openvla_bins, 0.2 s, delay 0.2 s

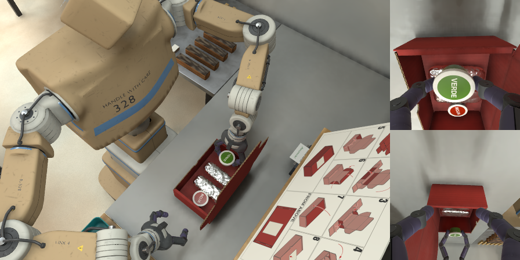R -62 282 899, 35 1 94, -78 -55 30, 61, tips 0 -39 146, 0 38 146. L 114 100 1052, -11 58 81, 79 55 -28, 45, tips 0 30 146, 0 -31 146. Base. Camera 1070, -1 -48 -88

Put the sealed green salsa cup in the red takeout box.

128 128 128 128 128 128 123 128 128 128 128 128 128 129 135 142 128 128 128 61 128 128 128 128 128 128 128 128 128
